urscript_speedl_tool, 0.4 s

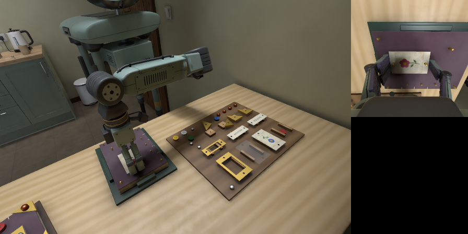R -183 416 377, 0 100 0, -55 0 84, 89. Base. Camera 1324, -6 58 81, 100 10 0

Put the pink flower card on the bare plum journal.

speedl(in_tool([0.000, 0.000, 0.003, 0.01, 0.00, 0.00]), a=5)
rq_move(32)
set_base([0.000, 0.000, 0.000])
